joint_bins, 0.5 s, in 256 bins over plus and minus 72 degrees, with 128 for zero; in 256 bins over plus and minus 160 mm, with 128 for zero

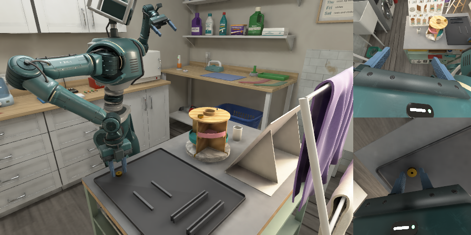R joints 82 124 -129 130 -120 54 -111, 125 -450 28, 0 0 -100, 81 59 0, 36. L joints 50 89 19 126 -53 92 -3, 276 283 538, 61 -48 -63, -75 -61 -26, 110. Torso joints 497. Base. Camera 382 -1131 532, -4 93 -37, 100 3 -1

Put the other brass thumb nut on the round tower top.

129 126 125 126 126 126 130 83 128 128 128 128 128 128 128 255 128 128 128 128
